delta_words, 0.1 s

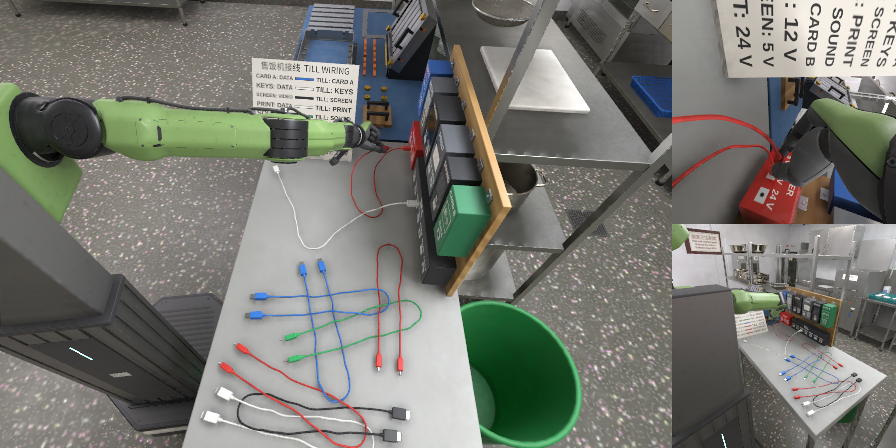R 164 719 863, 81 58 7, -13 6 99, 2, tips 16 34 124, 16 57 126, 7 45 63, -10 44 55. Base. Camera 1628, 2 79 61, 100 -2 0

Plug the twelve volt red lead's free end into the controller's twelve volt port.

R right 7 up 3 near 12 tipaway 2 cw 7 tipright 2 close 2t501509498i502490497m500500500r500500500 B500500500
